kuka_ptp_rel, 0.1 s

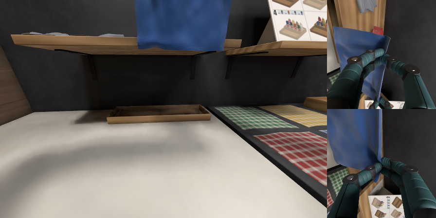R joints 146 77 -102 118 75 -65 75, 526 -174 489, 87 4 -50, 50 2 87, 0, tips 0 -8 145, 12 6 147, -12 5 146. L joints 126 40 -68 100 62 -97 -94, 523 -15 486, 87 3 -50, 50 2 87, 0, tips 0 8 145, 12 -3 147, -12 -4 147. Torso joints 479. Base. Head -5 22. Camera 201 -8 250, 92 -8 -38, -9 -100 0

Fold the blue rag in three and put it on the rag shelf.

R: PTP_REL {A1 -0.08, A2 -0.55, A3 -0.65, A4 -0.94, A5 -0.18, A6 0.76, A7 -0.22}
R: GRIP(0.2)
L: PTP_REL {A1 -0.26, A2 -0.08, A3 -0.25, A4 -0.74, A5 -0.38, A6 0.63, A7 -0.51}
